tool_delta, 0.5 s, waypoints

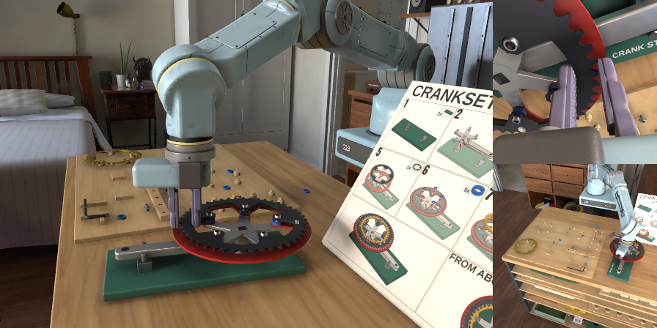R -77 250 556, 0 100 -2, -99 -1 -10, 18. Base. Camera 1156, 0 29 96, 100 -1 0

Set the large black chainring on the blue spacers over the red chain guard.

R500500503500500500510 B500500500
